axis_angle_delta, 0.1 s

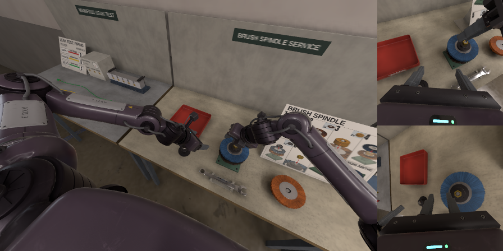R 534 30 180, 34 40 -85, 6 -91 -41, 32. L 466 151 179, 58 -33 -74, -50 -87 0, 80. Base. Camera 125 36 701, 58 29 -77, 45 -89 0

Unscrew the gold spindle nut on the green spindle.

right position: 0.0 -0.3 -0.1; rotation: -0.25 0.39 -0.89 9.3
base: 0.0 0.0 0.0
